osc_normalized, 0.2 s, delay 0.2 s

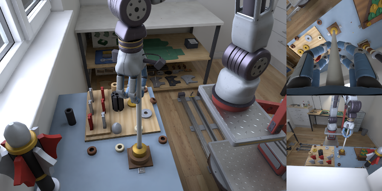R 742 149 306, -1 1 -100, 51 86 0, 11, tips 18 -13 146, 18 14 145, -18 5 142, -18 -5 142. Base. Camera 790 617 686, -13 -77 -63, -99 16 1

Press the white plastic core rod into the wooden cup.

[0.000, 0.000, -0.029, 0.000, 0.000, 0.000, 1.00, 0.000, 0.000, 0.000, 0.000, 0.000, 0.000, 0.000, 0.000, 0.000, 0.000, 0.000, 0.000, 0.000, 0.000, 0.000]
